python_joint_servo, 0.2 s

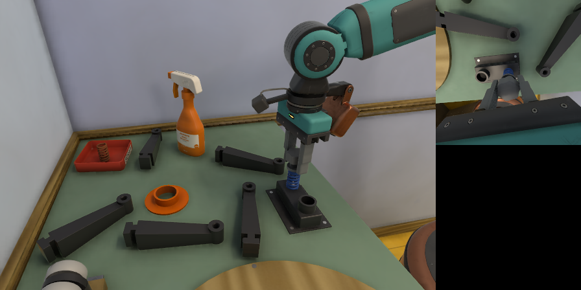R joints 0 6 105 0 69 159, 700 0 98, 0 0 -100, 36 -93 0, 40. Camera 837 494 424, 4 -86 -50, -100 -4 -1
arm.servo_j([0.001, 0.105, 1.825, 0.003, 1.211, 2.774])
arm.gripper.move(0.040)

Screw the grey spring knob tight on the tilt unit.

arm.servo_j([0.001, 0.106, 1.823, 0.003, 1.211, 2.919])
arm.gripper.move(0.054)
